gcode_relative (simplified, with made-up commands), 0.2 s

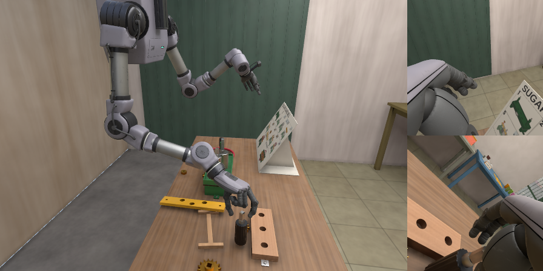R 453 -387 919, 17 -31 -93, 95 -20 24, 49, tips 15 15 124, 23 78 125, 5 79 126, -11 40 66, -27 38 59. L 525 367 1171, 49 11 -86, 6 -99 -9, 96, tips 15 12 123, 26 -105 124, 5 -106 125, -16 -106 122, -40 -102 103. Base. Camera 437 -1036 1429, -15 92 -36, 99 15 0

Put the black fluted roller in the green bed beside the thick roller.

T1 G91 G1 X1.6 Y-6.6 Z-20.9 A-0.1 B0.0 C0.2 S48.3
T1 M100 (thumb) 0.0 1.1 0.0
T1 M100 (middle) 0.0 -1.0 0.0
